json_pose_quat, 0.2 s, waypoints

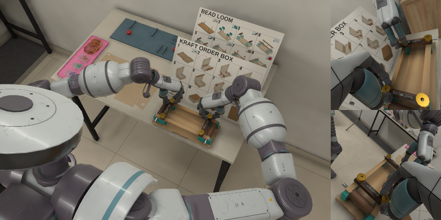R 640 -201 900, 1 0 -100, -23 97 0, 15, tips 21 40 153, 34 75 154, 8 75 153. L 638 -7 899, -1 0 -100, -66 75 0, 15, tips 22 -41 153, 34 -76 154, 9 -76 154. Base. Camera -41 -398 2068, 45 28 -85, 47 -88 -5
{"right": {"position": [0.640, -0.201, 0.900], "rotation": [0.005, -0.114, 0.993, 0.001], "gripper": 0.015, "thumb": [0.021, 0.040, 0.153], "index": [0.034, 0.075, 0.154], "middle": [0.008, 0.075, 0.153]}, "left": {"position": [0.638, -0.007, 0.899], "rotation": [0.003, 0.350, -0.937, 0.000], "gripper": 0.015, "thumb": [0.022, -0.041, 0.153], "index": [0.034, -0.076, 0.154], "middle": [0.009, -0.076, 0.154]}, "base": [0.000, 0.000, 0.000]}

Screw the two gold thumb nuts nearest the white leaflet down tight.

{"right": {"position": [0.639, -0.202, 0.901], "rotation": [0.005, -0.054, 0.999, 0.001], "gripper": 0.000, "thumb": [0.023, 0.054, 0.149], "index": [0.033, 0.068, 0.152], "middle": [0.008, 0.071, 0.151]}, "left": {"position": [0.639, -0.008, 0.900], "rotation": [-0.001, 0.293, -0.956, 0.001], "gripper": 0.001, "thumb": [0.024, -0.056, 0.148], "index": [0.032, -0.068, 0.151], "middle": [0.009, -0.071, 0.152]}}
